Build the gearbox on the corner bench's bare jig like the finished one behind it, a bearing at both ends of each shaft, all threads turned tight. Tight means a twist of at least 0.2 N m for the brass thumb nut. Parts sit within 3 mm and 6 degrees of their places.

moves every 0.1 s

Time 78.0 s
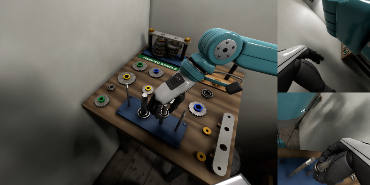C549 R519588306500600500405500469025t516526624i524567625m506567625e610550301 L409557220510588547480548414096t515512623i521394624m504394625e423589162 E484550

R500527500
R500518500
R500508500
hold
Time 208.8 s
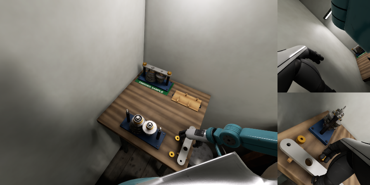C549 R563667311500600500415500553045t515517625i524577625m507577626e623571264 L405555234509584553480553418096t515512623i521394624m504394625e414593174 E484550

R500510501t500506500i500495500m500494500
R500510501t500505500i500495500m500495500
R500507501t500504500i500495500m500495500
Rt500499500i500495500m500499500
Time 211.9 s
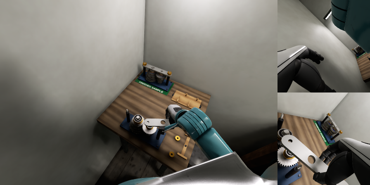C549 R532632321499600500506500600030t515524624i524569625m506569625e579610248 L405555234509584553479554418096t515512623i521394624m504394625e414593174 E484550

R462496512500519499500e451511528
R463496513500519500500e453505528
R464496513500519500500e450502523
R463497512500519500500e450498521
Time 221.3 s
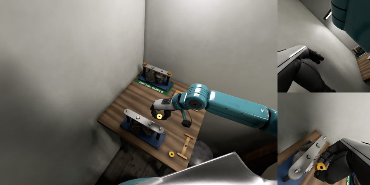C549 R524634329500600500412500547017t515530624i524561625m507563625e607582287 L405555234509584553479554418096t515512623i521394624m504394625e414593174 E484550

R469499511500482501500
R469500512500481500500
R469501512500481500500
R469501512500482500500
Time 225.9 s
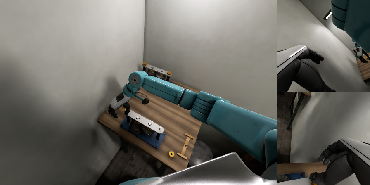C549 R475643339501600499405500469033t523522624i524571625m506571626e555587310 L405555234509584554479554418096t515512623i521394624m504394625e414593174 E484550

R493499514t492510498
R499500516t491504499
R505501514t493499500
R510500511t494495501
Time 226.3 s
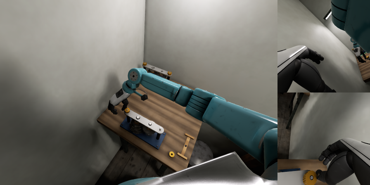C549 R475643344500600499405500469024t513532622i524571625m506571626e551585311 L405555234509584553479554418096t515512623i521394624m504394625e414593174 E484550

R513500506t497493502
R514500501t500493502
R513501495t502493502
R510500491t504494501
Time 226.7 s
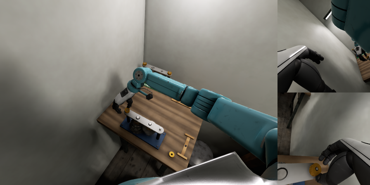C549 R481643344500600500405500469031t508524624i524571625m506571626e556585311 L405555234509584553479554418096t515512623i521394624m504394625e414593174 E484550

R505500487t506495501
R500500484t508498500
R494500485t508501500
R490500488t507505500
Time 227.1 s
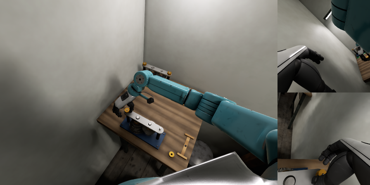C549 R481643339500600500405500469039t515516625i524571625m506571626e559587309 L405555234509584553479554418096t515512623i521394624m504394625e414593174 E484550

R486500494t504507499
R484500499t502509499
R485500505t499510499
R487499510t496510499
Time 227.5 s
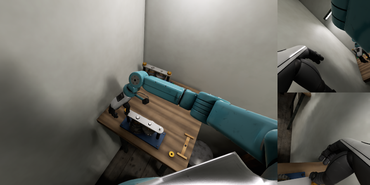C549 R476643339501600499405500469033t524522624i524571625m506571626e555587310 L405555234509584554479554418096t515512623i521394624m504394625e414593174 E484550

R492499514t493508499
R498500516t491503499
R505501515t491498500
R510501511t492495501
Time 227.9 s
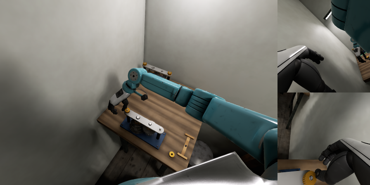C549 R475643344500600499405500469023t515533622i524571625m506571626e551585311 L405555234509584553480554418096t515512623i521394624m504394625e414593174 E484550

R513501506t494492501
R515501502t497490502
R514501496t501489502
R511500490t503491502
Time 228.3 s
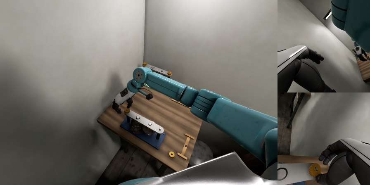C549 R481643344500600500405500469032t508523624i524571625m506571626e555585310 L405555234509584553479554418096t515512623i521394624m504394625e414593174 E484550

R506500486t505493501
R500500485t507497501
R494500486t507501500
R490500490t505504500
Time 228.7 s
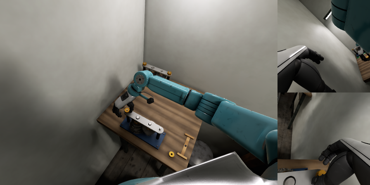C549 R481643339500600500405500469040t515515625i524571625m506571626e559588309 L405555234509584553479554418096t515512623i521394624m504394625e414593174 E484550

R486500495t504507499
R485500499t502509499
R485500505t500510499
R488499511t497511499
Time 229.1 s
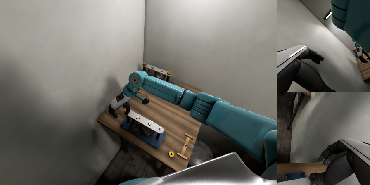C549 R475643339501600499405500469034t523521625i524571625m506571626e555587309 L405555234509584554479554418096t515512623i521394624m504394625e414593174 E484550

R492499515t493510499
R499500516t491505499
R505501515t491499500
R510501512t493496501
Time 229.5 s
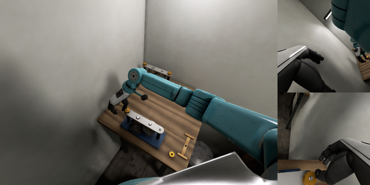C549 R475643344500600499405500469023t515532623i524571625m506571626e551585310 L405555234509584553479554418096t515512623i521394624m504394625e414593174 E484550

R513501507t495493501
R515501502t497491501e515499501
R514501496t500490502
R512501491t503490502
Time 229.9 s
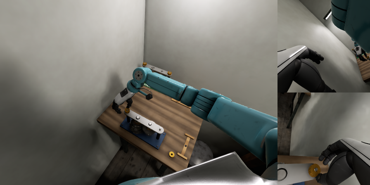C549 R480643344500600500405500469031t508524624i524571625m506571626e556585311 L405555234509584553479554418096t515512623i521394624m504394625e414593174 E484550

R506500487t505493501
R501500485t508497501
R495500486t508501500
R490500489t507504500
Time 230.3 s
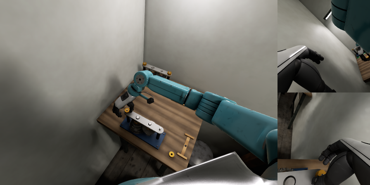C549 R481643339500600500405500469040t515515625i524571625m506571626e560587309 L405555234509584553479554418096t515512623i521394624m504394625e414593174 E484550

R486500494t505507500
R485500499t503509499
R486500505t500510499
R488500510t497510499
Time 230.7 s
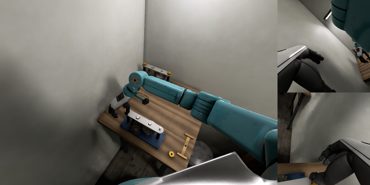C549 R476643339501600499405500469036t523519625i524571625m506571626e555587310 L405555234509584554479554418096t515512623i521394624m504394625e414593174 E484550

R492500514t493508499
R499500517t491504499
R506500515t491500500
R510500512t493496500
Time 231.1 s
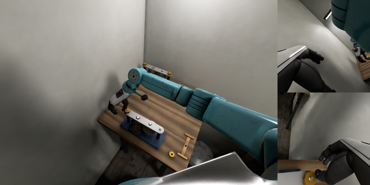C549 R475643344500600499405500469023t515532623i524571625m506571626e551585311 L405555234509584553480554418096t515512623i521394624m504394625e414593174 E484550

R513500507t495493501
R515501502t498491502
R515501496t501490502
R513502493t503490502
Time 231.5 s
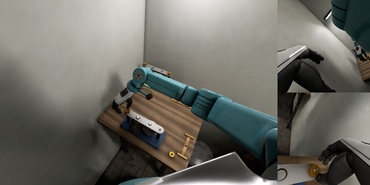C549 R481642344500600500405500469031t508524624i524571625m506571626e556585311 L405555234509584553479554418096t515512623i521394624m504394625e414593174 E484550

R511502494t506493501
R509501497t508497501
R505500500t505501500
Rt501503500
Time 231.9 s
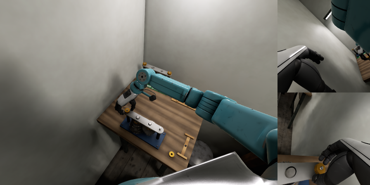C549 R484643343500600500405500469035t516520625i524571625m506571626e560586310 L405555234509584554479554418096t515512623i521394624m504394625e414593174 E484550

hold
Rt499503500
hold
R496499499
R492499498
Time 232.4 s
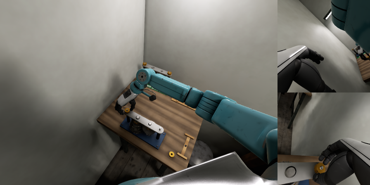C549 R483643343500600500405500469033t514522625i524571625m506571626e559586310 L405555234509584553479554418096t515512623i521394624m504394625e414593174 E484550

R493499493
R496500488t501503499
R494500487t502505499
R490500489t503508499
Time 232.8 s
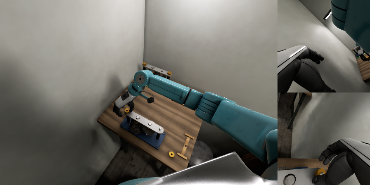C549 R481643340501600500405500469038t514517625i524571625m506571626e559587309 L405555234509584553479554418096t515512623i521394624m504394625e414593174 E484550

R485500494t503509499
R483500499t501511498
R485500505t498512498
R489499511t495509498
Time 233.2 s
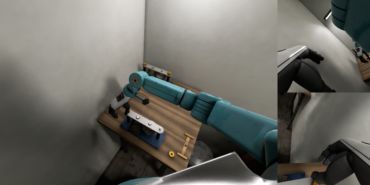C549 R476643339501600499405500469029t520526624i524571625m506571626e555587309 L405555234509584554479554418096t515512623i521394624m504394625e414593174 E484550

R495500514t494504499
R500500514t496500500
R505500512t498496501
R509500509t499494502
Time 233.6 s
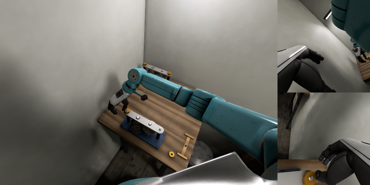C549 R475643344500600499405500469025t515530623i524571625m506571626e551585311 L405555234509584553479554418096t515512623i521394624m504394625e414593174 E484550

R512500505t500493502
R515501501t501491502
R515501495t502491502
R512501490t504491501
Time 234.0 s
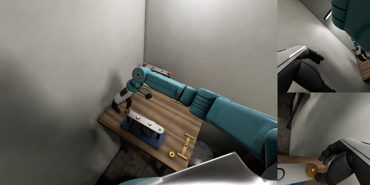C549 R480642345500600500405500469030t510525624i524571625m506571626e555585310 L405555234509584553479554418096t515512623i521394624m504394625e414593174 E484550

R507501485t507493501
R501501483t507498500
R495500486t505502500e505502498
R491500491t503504499
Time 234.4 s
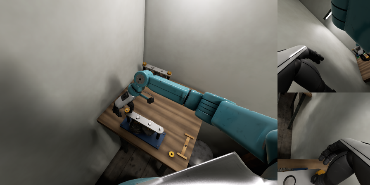C549 R481643339500600500405500469039t517517625i524571625m506571626e559587309 L405555234509584554479554418096t515512623i521394624m504394625e414593174 E484550

R487500496t501505499
R485500499t499505499
R482499503t497507499
R480499508t495509499
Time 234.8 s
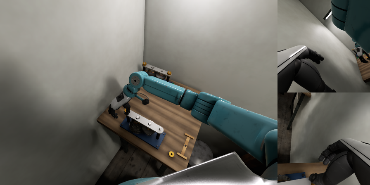C549 R475643338500600499405500469037t523518625i524571625m506571626e554587310 L405555234509584554479554418096t515512623i521394624m504394625e414593174 E484550

R486500516t492508499
R497501521
R509500520t498499501
R516499516t500498501
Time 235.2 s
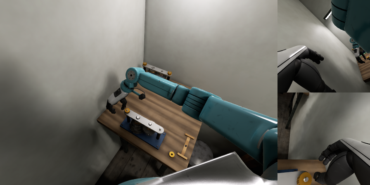C549 R473643345500600499405500469030t515526624i524571625m506571626e548584311 L405555234509584553480554418096t515512623i521394624m504394625e414593174 E484550

R521500509
R522500501
R519501490
R514501483
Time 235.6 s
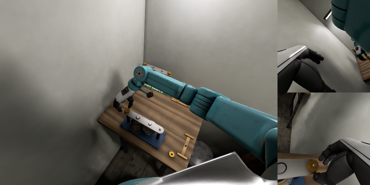C549 R481643347500600500405500469032t515524625i524571625m506571626e556585311 L405555234509584553479554418096t515512623i521394624m504394625e414593174 E484550

R508500487
hold
hold
hold
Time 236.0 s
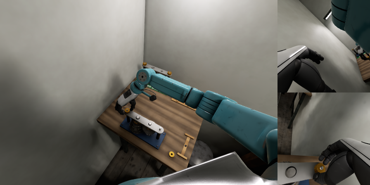C549 R484643343500600500405500469032t515524625i524571625m506571626e560586310 L405555234509584554479554418096t515512623i521394624m504394625e414593174 E484550

Rt500504500i500497500m500497500
Rt500506500i500495500m500494500
Rt500506500i500495500
Rt500501500i500495500m500494500
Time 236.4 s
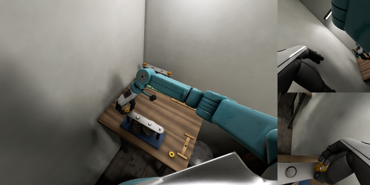C549 R484643343500600500405500469025t515527625i524567625m506567626e560586310 L405555234509584553479554418096t515512623i521394624m504394625e414593174 E484550

Ri500495500m500494500
Ri500495500m500499499
Ri500495500m500500499
Ri500495500
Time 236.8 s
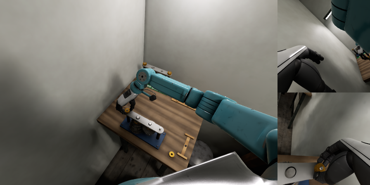C549 R484643343500600500405500469021t515526625i524561626m506564625e560586310 L405555234509584553479554418096t515512623i521394624m504394625e414593174 E484550

Rt500507498i499498499m500496499
Rt501517495i498494497m499492497
R500501500500503500500t501517495m499492497
R500500501500516500500t502518495i499492497m500491497
R499500501500530500500t502520494i498491497m500490496
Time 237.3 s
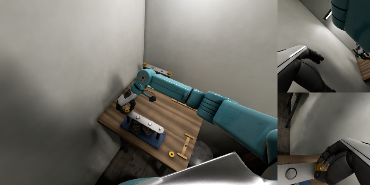C549 R484643343500600499402500478018t514528624i524560625m506563625e562587309 L405555234509584553479554418096t515512623i521394624m504394625e414593174 E484550

R499500501500537500500t503521494i498490497
R499500501500539500500
R499500501500539500500
R499500502500539500500t506524492i498490496m499488495
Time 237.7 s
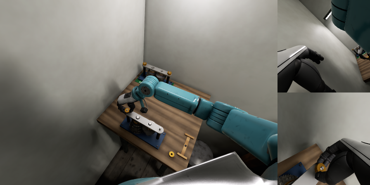C549 R483643343500600499405501532017t511528624i524559625m506563625e569593302 L405555234509584554479554418096t515512623i521394624m504394625e414593174 E484550

R499500502501539500500t508525491
R500500502501538500500t510527491i497490496m499487495
R500500502500530500500i497490496
R500500502500520500500t513526491i497489496m500487494
